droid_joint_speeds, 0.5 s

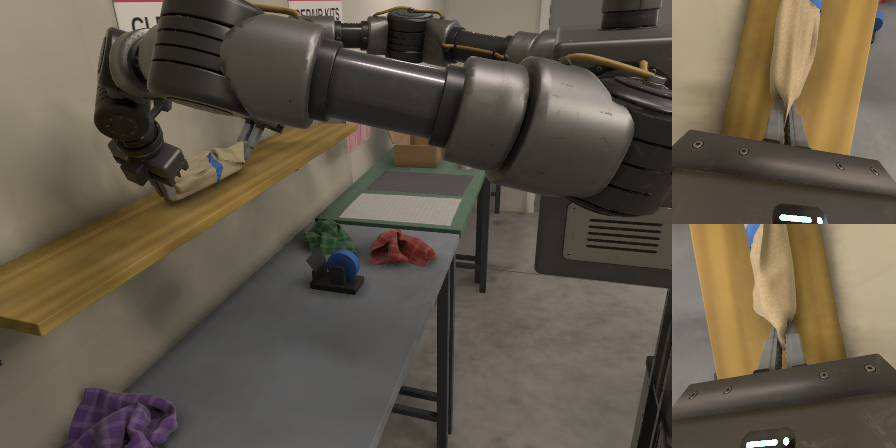R joints 103 20 -100 53 -57 29 -142, 747 -139 379, 28 53 -80, 94 1 34, 7. L joints 108 19 -114 61 -41 31 -125, 743 115 379, 30 -53 -80, -94 -2 -34, 4. Torso joints 885. Base. Camera 128 759 637, 38 -84 -38, -92 -38 -8

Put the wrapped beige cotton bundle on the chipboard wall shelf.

[-0.02, -0.02, -0.01, -0.03, 0.02, 0.01, -0.01, 0.94, -0.03, -0.01, -0.01, -0.03, 0.02, 0.00, -0.01, 1.00, 0.000, 0.000, 0.000, 0.000]
